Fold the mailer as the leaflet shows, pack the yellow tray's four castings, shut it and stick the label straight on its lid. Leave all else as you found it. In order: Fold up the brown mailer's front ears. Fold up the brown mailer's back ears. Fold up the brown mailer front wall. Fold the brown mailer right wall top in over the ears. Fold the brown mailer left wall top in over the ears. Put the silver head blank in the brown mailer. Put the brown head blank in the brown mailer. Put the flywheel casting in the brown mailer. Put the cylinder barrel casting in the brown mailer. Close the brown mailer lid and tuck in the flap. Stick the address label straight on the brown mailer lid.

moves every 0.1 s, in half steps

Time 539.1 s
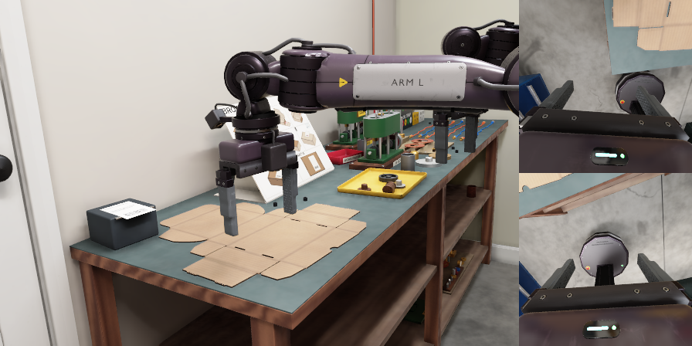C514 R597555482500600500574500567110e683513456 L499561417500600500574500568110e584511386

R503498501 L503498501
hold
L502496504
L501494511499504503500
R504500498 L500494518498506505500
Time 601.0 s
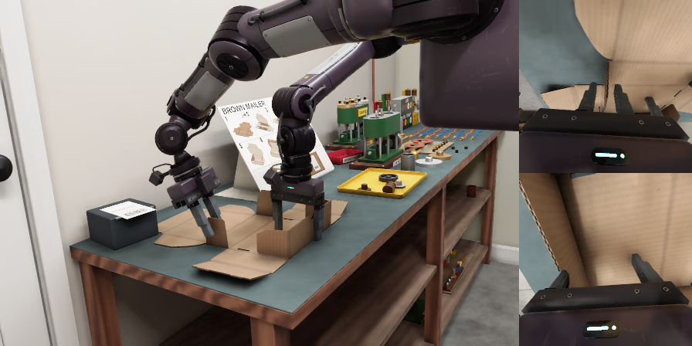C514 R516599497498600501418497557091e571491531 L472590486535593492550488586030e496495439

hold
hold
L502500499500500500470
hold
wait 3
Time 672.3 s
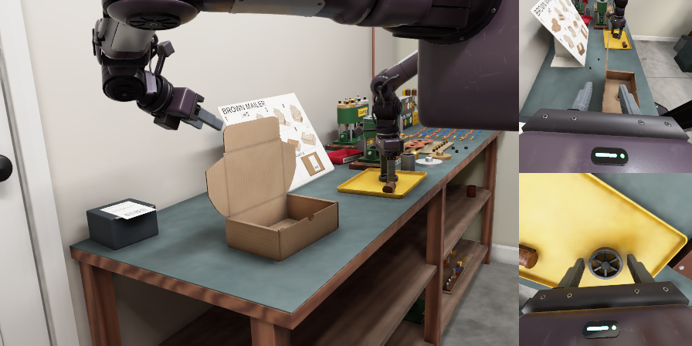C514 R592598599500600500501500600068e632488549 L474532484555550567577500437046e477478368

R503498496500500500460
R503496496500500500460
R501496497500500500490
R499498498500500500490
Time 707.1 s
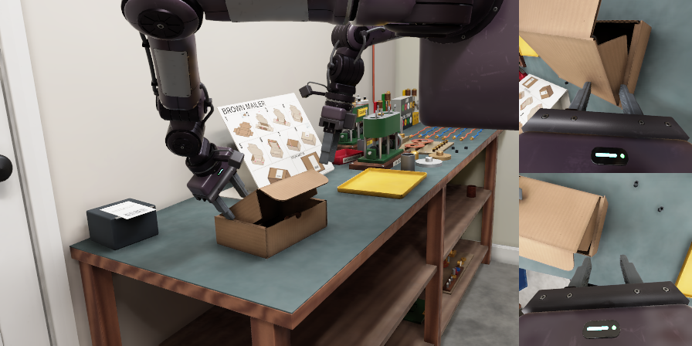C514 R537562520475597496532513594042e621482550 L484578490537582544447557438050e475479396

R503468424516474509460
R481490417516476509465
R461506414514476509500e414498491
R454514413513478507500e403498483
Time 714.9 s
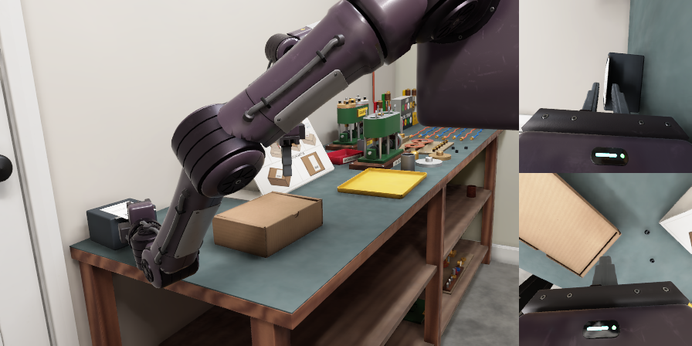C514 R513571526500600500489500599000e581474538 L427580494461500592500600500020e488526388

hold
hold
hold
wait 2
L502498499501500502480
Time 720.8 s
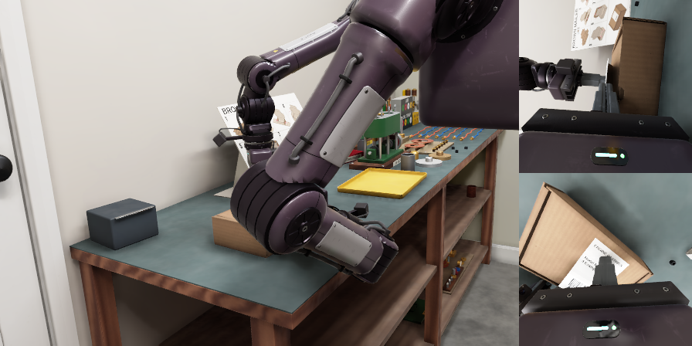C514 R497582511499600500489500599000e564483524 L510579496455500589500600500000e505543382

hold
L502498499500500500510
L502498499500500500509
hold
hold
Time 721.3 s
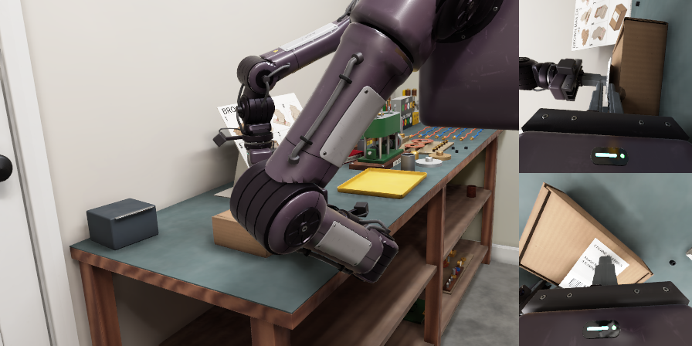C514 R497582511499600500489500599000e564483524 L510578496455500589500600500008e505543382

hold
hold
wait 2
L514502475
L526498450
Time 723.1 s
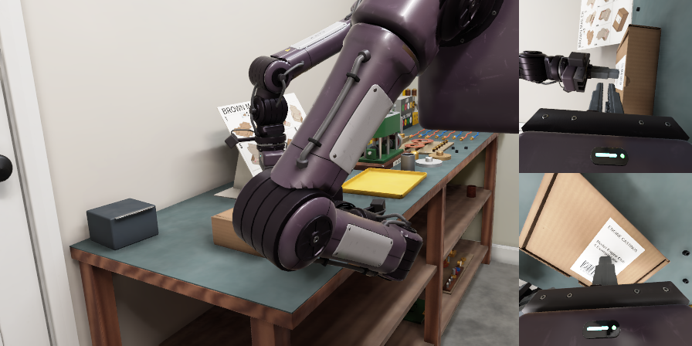C514 R504583505499600500488500599000e567482528 L516574484455500589500600500008e507543371

R504492500
R507478496
R516474487
R530482480
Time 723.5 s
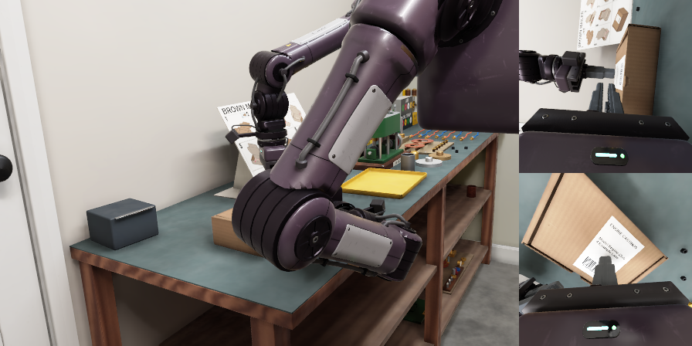C514 R505580504500600500488500599000e569480529 L516574485455500589500600500008e507543371

R535496477
R531510477
R519524485
R506530495
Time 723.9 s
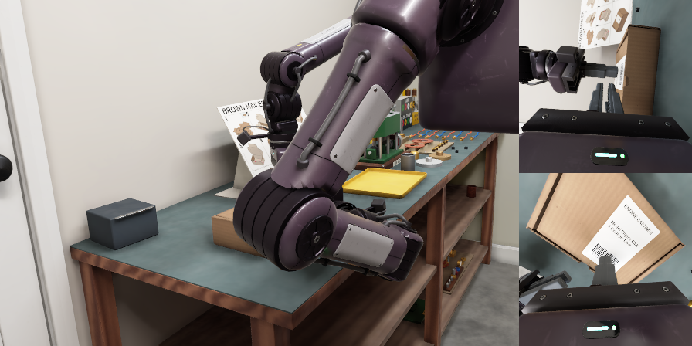C514 R511582500500600500488500599000e571481531 L516574484455500589500600500008e507543371

R502522499
R503504501
R504480500e499484498
R504456500
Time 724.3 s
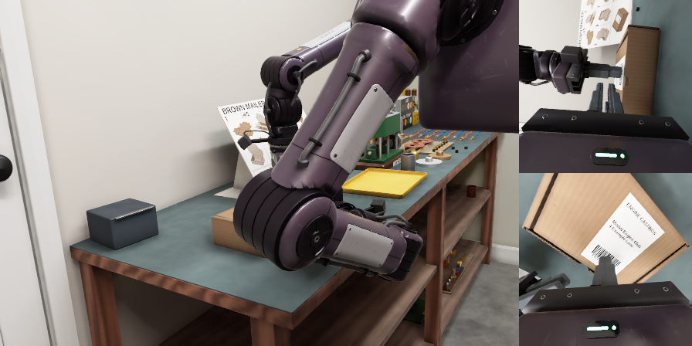C514 R511582500500600500488500599000e571481531 L516574485455500589500600500008e507543371

R503462501
R504484498 L504498498
hold
hold
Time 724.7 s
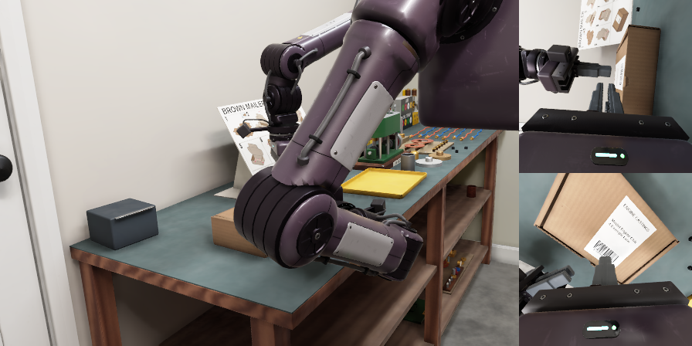C514 R511577500500600500488500599000e571478531 L516574484455500589500600500008e507543371

R520484526500500500540 L479482473500500500540
R539466552500500500540 L456466446500500500540
R545456560500500500540 L449462438501500502540
R546458557500500500540e552468529 L450462440501500502540
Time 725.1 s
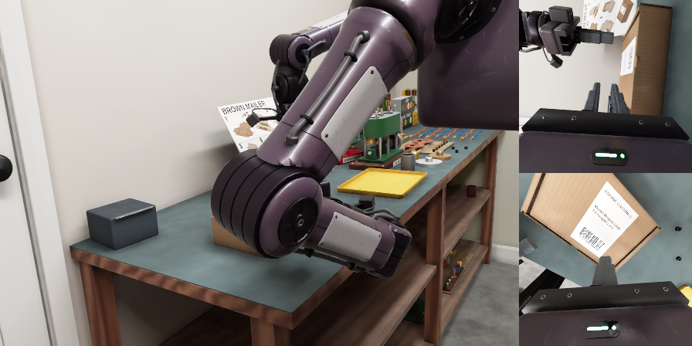C514 R517571509500600500488500599000e580475538 L508568475455500589500600500025e501534361

R544460558500500500540e550454521 L449460438500500500535
R542460559500500500540e553456519 L454464443
R544458558500500500539e555470519 L472478465
R542462555e551480516
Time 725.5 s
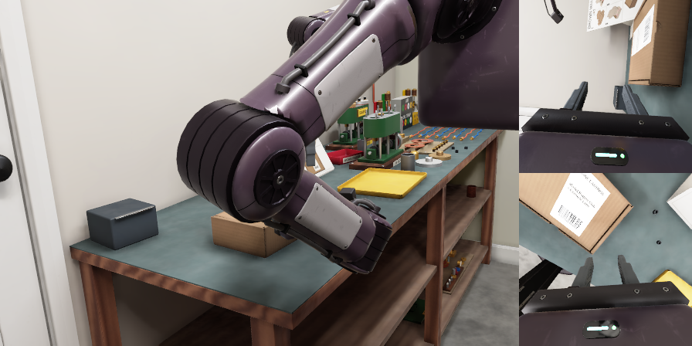C514 R527562522499600500488500599049e593466543 L498561464455500589500600500060e497521350

R527476533
R511492512
hold
hold
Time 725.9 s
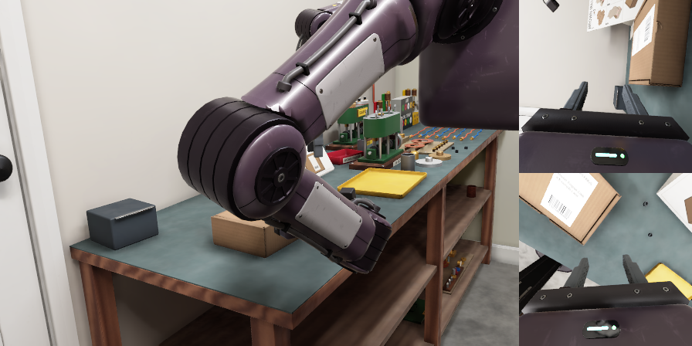C514 R530559526500600500488500599060e598464544 L498561464455500589500600500060e497521350

hold
L502498499
hold
hold
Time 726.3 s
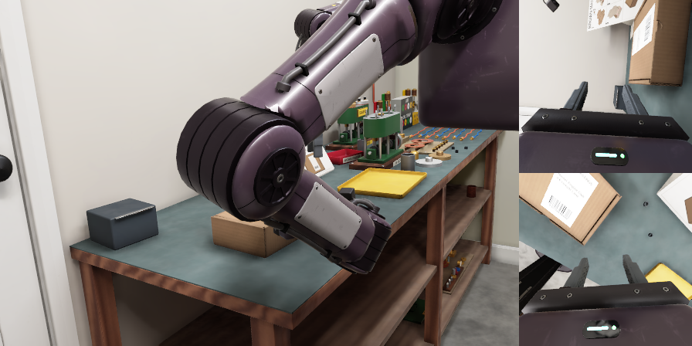C514 R530559526500600500488500599060e598464544 L498561464455500589500600500060e497521350

hold
hold
hold
hold
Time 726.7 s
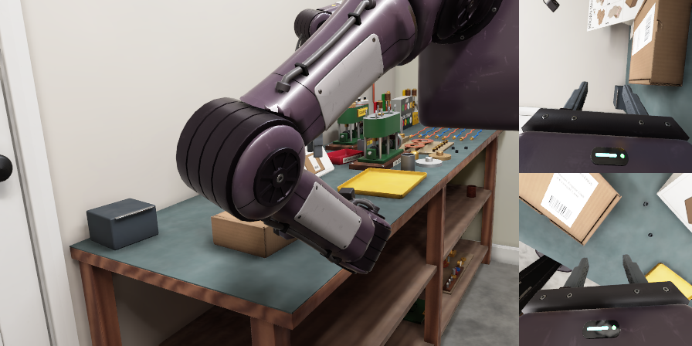C514 R530559526500600500488500599060e598464544 L498561464455500589500600500060e497521350

hold
hold
hold
hold
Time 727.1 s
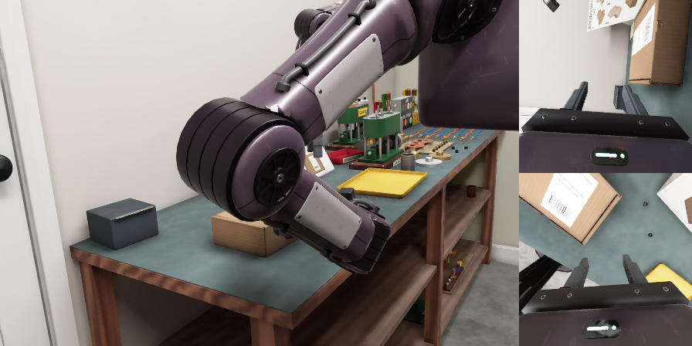C514 R530559526500600500488500599060e598464544 L498561464455500589500600500060e497521350

done
